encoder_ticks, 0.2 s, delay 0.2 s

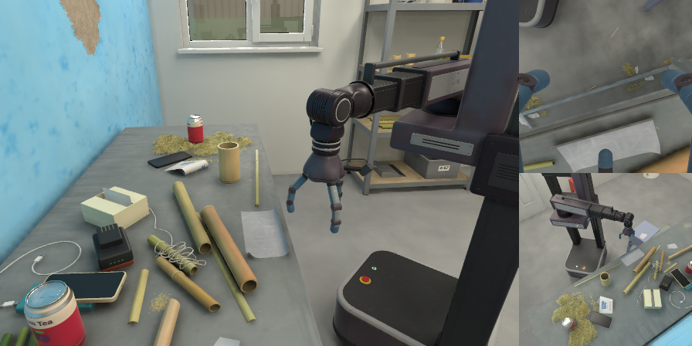R joints -80 84 84 0 -90 -6, 159 598 882, 0 0 -100, 8 100 0, 121, tips 0 -69 147, 60 34 147, -60 34 147. Torso joints 648. Camera -164 1210 1295, 58 -70 -42, -77 -64 0
1142,84,84,2048,1023,1980,121,0,-69,147,60,34,147,-60,34,147,648

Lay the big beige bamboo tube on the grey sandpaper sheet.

1167,137,137,2045,1025,2065,94,0,-59,147,45,26,147,-45,26,147,648
